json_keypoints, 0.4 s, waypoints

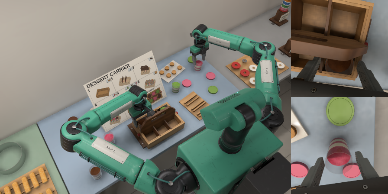R 675 -426 72, -15 0 -99, 0 -100 0, 64. L 490 109 79, -14 0 -99, -1 100 0, 73. Base. Camera -158 456 1280, 52 -30 -80, -53 -84 -3
{"right": {"points": [692.8, -425.7, 190.2, 674.5, -383.8, 71.6, 674.9, -467.4, 71.5]}, "left": {"points": [506.0, 109.1, 198.0, 489.1, 155.2, 79.0, 490.1, 61.8, 79.3]}, "base": [0.0, 0.0, 0.000]}

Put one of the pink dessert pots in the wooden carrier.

{"right": {"points": [693.1, -425.5, 200.6, 674.2, -390.2, 82.4, 675.1, -459.3, 81.8]}, "left": {"points": [506.4, 109.5, 207.7, 489.3, 155.2, 88.5, 490.4, 61.5, 89.2]}, "base": [0.2, -0.2, 0.000]}
